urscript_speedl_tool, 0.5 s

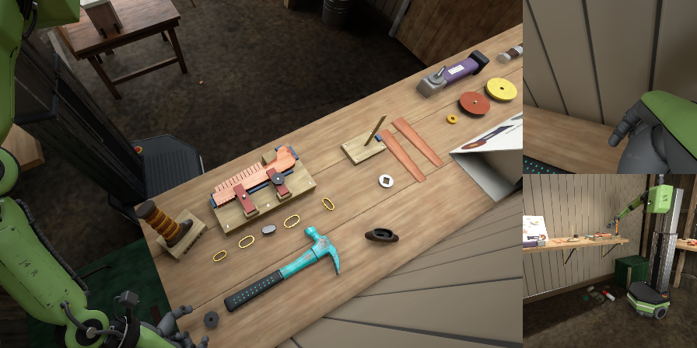R -146 689 -33, 43 81 40, 55 11 -83, 35, tips 15 12 124, 15 81 125, 6 43 74, -10 40 66. Base. Camera 1623, -1 90 43, 100 1 0

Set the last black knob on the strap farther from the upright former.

speedl(in_tool([-0.048, 0.010, 0.067, 0.00, 0.00, 0.00]), a=5)
rq_move(161)
set_thumb([0.000, 0.000, 0.000])
set_index([0.000, 0.000, 0.000])
set_middle([0.000, 0.000, 0.000])
set_ring([0.000, 0.000, 0.000])
set_base([0.000, 0.000, 0.000])
